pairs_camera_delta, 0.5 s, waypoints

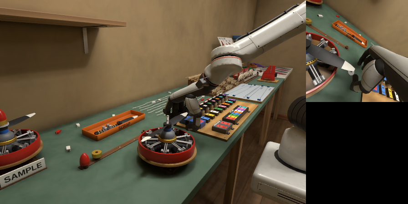R 107 98 740, -1 96 30, -72 -21 66, 24, tips 23 35 155, 24 99 156, 8 61 105, -14 57 94, -30 56 85. Base. Camera 334, 1 -96 -29

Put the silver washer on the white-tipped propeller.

position x=-6 y=+34 z=+6 rotation rx=+0.1 ry=-0.8 rz=-0.2 grip=+1 thumb thumb_x=+0 thumb_y=-1 thumb_z=+0 index index_x=+0 index_y=+0 index_z=+0 middle middle_x=+0 middle_y=+0 middle_z=+1 ring ring_x=+0 ring_y=+0 ring_z=+0 little little_x=+0 little_y=+0 little_z=-1 | base forward=+0 left=+0 turn_left=+0.0
